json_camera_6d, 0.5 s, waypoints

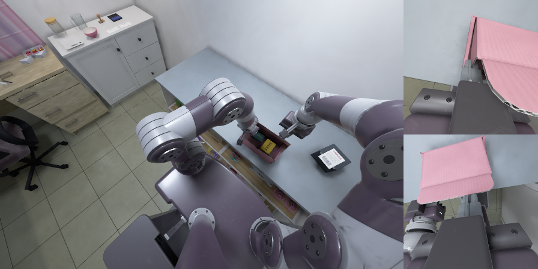R 359 2 589, 7 39 92, 71 63 -32, 5. L 262 -26 762, 32 10 94, 74 59 -32, 2. Base. Camera 787, 0 -45 -89
{"right": {"position": [0.359, 0.002, 0.589], "rotation": [0.700, -0.675, 0.233, 0.710, 0.627, -0.320], "gripper": 0.005}, "left": {"position": [0.262, -0.026, 0.762], "rotation": [0.584, -0.804, -0.111, 0.745, 0.585, -0.321], "gripper": 0.002}, "base": [0.000, 0.000, 0.000]}

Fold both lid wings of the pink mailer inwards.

{"right": {"position": [0.364, -0.001, 0.603], "rotation": [0.678, -0.706, 0.202, 0.722, 0.591, -0.359], "gripper": 0.007}, "left": {"position": [0.262, -0.027, 0.762], "rotation": [0.583, -0.804, -0.118, 0.743, 0.586, -0.325], "gripper": 0.000}, "base": [0.000, 0.000, 0.000]}
